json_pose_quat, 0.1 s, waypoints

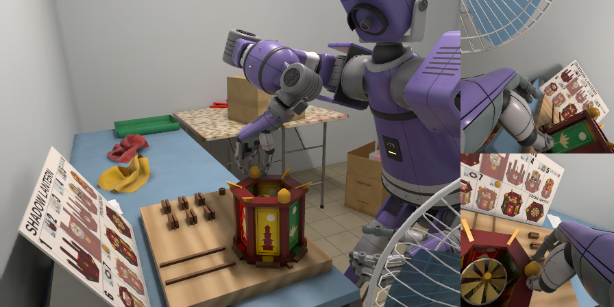R 442 -22 194, 0 0 -100, 85 -53 0, 16, tips 14 25 125, 18 68 125, 7 45 70, -10 42 61. L 340 229 113, 56 -82 -7, -81 -57 11, 70, tips 15 -4 124, 21 -89 126, 4 -89 125, -12 -90 122. Base. Camera 751 644 486, -33 -89 -32, -93 37 -5
{"right": {"position": [0.442, -0.022, 0.194], "rotation": [0.002, 0.873, 0.487, 0.001], "gripper": 0.016, "thumb": [0.014, 0.025, 0.125], "index": [0.018, 0.068, 0.125], "middle": [0.007, 0.045, 0.070], "ring": [-0.010, 0.042, 0.061]}, "left": {"position": [0.340, 0.229, 0.113], "rotation": [0.349, 0.666, -0.305, 0.584], "gripper": 0.070, "thumb": [0.015, -0.004, 0.124], "index": [0.021, -0.089, 0.126], "middle": [0.004, -0.089, 0.125], "ring": [-0.012, -0.090, 0.122]}, "base": [0.000, 0.000, 0.000]}

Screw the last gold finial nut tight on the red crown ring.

{"right": {"rotation": [0.000, 0.871, 0.492, 0.001], "gripper": 0.012, "thumb": [0.002, 0.029, 0.125], "index": [0.029, 0.064, 0.125], "middle": [0.007, 0.045, 0.069], "ring": [-0.010, 0.042, 0.062]}, "left": {"rotation": [0.350, 0.663, -0.309, 0.585], "thumb": [0.015, -0.005, 0.124]}, "base": [0.001, 0.000, 0.000]}
